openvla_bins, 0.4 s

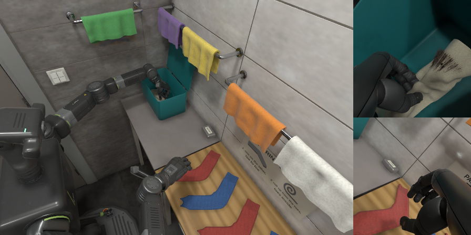R 8 221 855, 26 38 89, 56 -81 18, 35, tips 15 22 124, 21 72 125, 4 72 125, -13 73 122, -28 75 109. L -91 -129 1309, -20 70 68, -90 14 -41, 10, tips 16 -34 125, 21 -61 127, 4 -57 125, -12 -53 120, -27 -52 109. Base. Camera 1755, 0 -69 -73

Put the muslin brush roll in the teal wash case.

128 128 128 128 128 128 94 128 128 128 128 128 128 128 128 128 128 128 128 128 128 128 128 131 132 128 128 130 0 128 128 128 128 128 128 128 128 128 128 128 128 128 128 128 128 128 128
